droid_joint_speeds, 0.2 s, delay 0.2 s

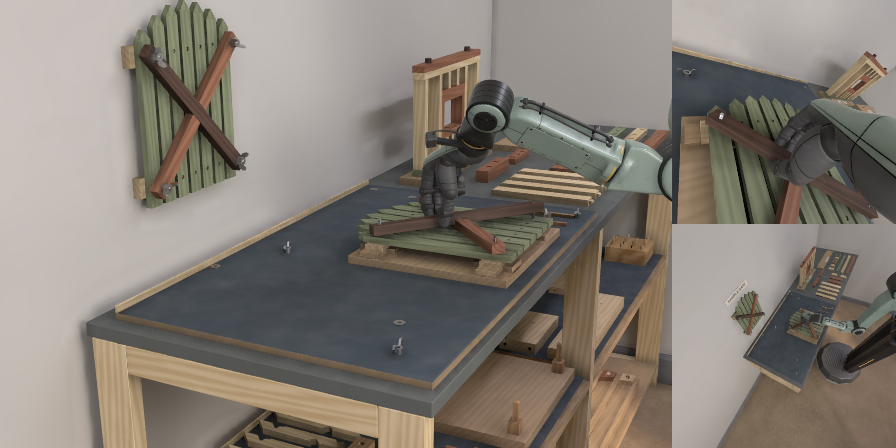R joints -21 0 115 -35 -95 60, 534 57 82, 7 1 -100, 68 -74 4, 19, tips 20 36 149, 31 74 150, 8 74 150, -13 49 71. Torso joints 726. Base. Camera -33 1626 580, 43 -86 -29, -90 -44 -2

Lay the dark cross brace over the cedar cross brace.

[-0.02, -0.04, 0.08, -0.04, 0.03, 0.02, 0.96, 0.000, 0.000, 0.000, 0.000, 0.000, 0.000, 0.000, 0.000, 0.000, 0.000, 0.000, 0.000, 0.000, 0.000, 0.000, 0.00]
